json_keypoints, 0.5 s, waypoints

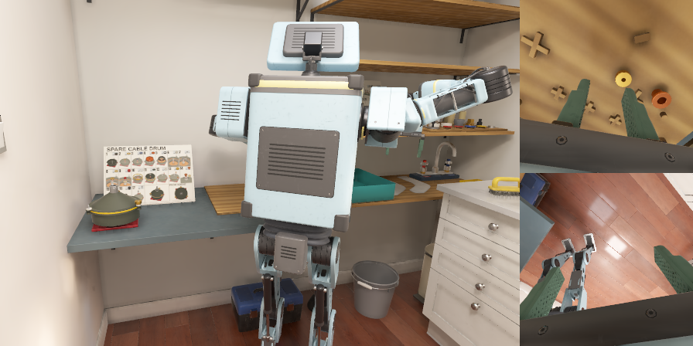R 326 -349 1117, 0 0 -100, 0 -100 0, 110. L 470 238 893, -1 0 -100, 80 -59 -1, 40. Base. Camera -1109 -191 1359, 92 30 -25, 31 -95 3
{"right": {"points": [326.2, -348.6, 1237.0, 326.2, -283.8, 1116.9, 326.1, -413.8, 1117.1]}, "left": {"points": [471.0, 237.9, 1013.2, 494.0, 220.3, 892.9, 445.5, 256.0, 893.5]}, "base": [0.0, 0.0, 0.000]}

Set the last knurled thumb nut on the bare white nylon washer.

{"right": {"points": [325.9, -348.4, 1237.4, 325.9, -283.5, 1117.4, 325.9, -413.5, 1117.5]}, "left": {"points": [488.5, 215.6, 979.3, 512.4, 199.6, 859.0, 462.1, 232.7, 859.7]}, "base": [0.1, -0.1, 0.000]}
